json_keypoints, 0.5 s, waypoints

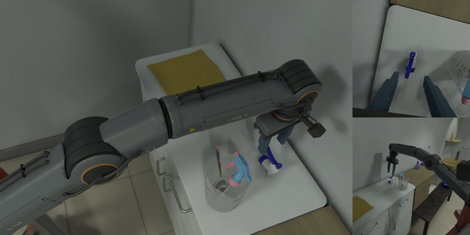R 631 588 149, 2 14 -99, -61 -78 -12, 54. Camera 594 41 869, -26 56 -78, 90 43 0
{"arm": {"points": [628.6, 571.7, 267.4, 654.0, 616.8, 153.1, 609.0, 559.2, 144.1]}}

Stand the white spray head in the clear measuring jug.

{"arm": {"points": [637.9, 574.1, 240.4, 659.3, 618.6, 125.0, 609.9, 564.4, 118.4]}}
